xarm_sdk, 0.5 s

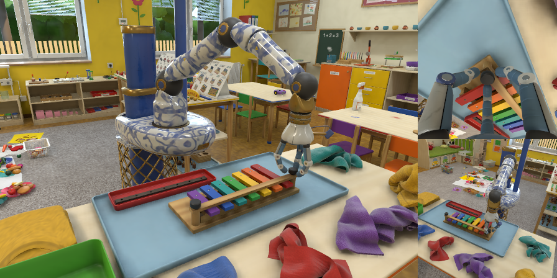R 623 57 83, 0 -1 -100, 27 -96 1, 34, tips 0 -25 146, 22 13 147, -22 13 146. Base. Camera 1041 -670 466, -70 63 -34, 67 74 1
arm.set_servo_cartesian([622.8, 57.0, 83.3, 179.6, 0.2, 15.6])
arm.set_gripper_position(203)
arm.move_thumb(0.0, -24.6, 146.5)
arm.move_index(22.0, 12.6, 146.8)
arm.move_middle(-21.6, 12.6, 146.3)
base.move(0.0, 0.0, 0.0)

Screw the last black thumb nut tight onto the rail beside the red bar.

arm.set_servo_cartesian([622.0, 56.3, 83.1, 180.2, 0.2, 78.9])
arm.set_gripper_position(204)
arm.move_thumb(0.0, -24.3, 146.4)
arm.move_index(21.2, 12.0, 146.8)
arm.move_middle(-21.8, 12.8, 146.2)
base.move(0.0, 0.1, 0.0)
